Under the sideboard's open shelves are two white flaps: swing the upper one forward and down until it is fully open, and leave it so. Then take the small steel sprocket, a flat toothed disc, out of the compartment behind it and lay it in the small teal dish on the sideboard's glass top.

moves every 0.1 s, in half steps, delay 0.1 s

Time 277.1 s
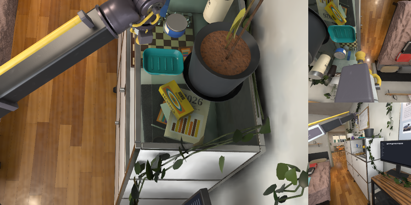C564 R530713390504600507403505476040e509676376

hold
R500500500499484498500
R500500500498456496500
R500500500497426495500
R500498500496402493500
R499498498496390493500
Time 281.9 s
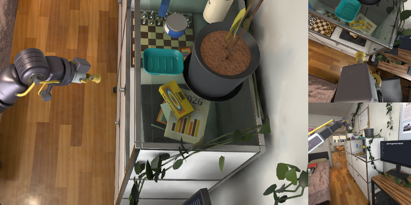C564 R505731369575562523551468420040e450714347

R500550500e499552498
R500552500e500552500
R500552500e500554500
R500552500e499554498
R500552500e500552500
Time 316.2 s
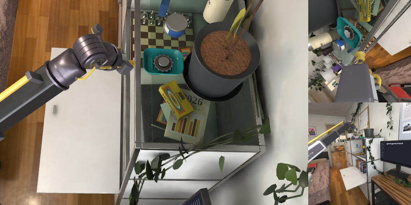C564 R527737385556577530444563446040e481713360

done
